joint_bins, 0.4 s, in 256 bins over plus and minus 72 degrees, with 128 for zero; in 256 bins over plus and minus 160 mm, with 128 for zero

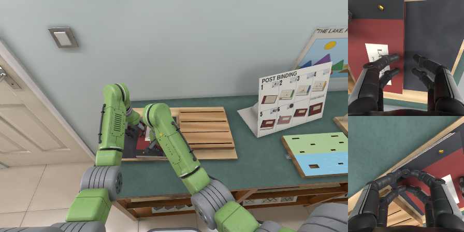R joints -33 4 42 69 116 148 95, 472 37 53, 5 -4 -100, 56 83 0, 15, tips 19 -16 146, 18 15 146, -18 5 142, -18 -5 142. L joints 0 11 41 58 133 141 35, 567 170 49, 0 -13 -99, 3 99 -13, 28, tips 18 22 146, 18 -22 147, -18 -22 147, -18 21 147. Torso joints 686. Base. Camera 110 -1 728, 63 -2 -78, -2 -100 0

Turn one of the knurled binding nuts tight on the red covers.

128 130 121 134 114 145 199 0 128 128 128 128 128 128 128 128 128 128 128 128 128 128 127 128 129 127 129 58 128 128 128 128 128 127 128 128 128 128 128 128 130 128 128 128
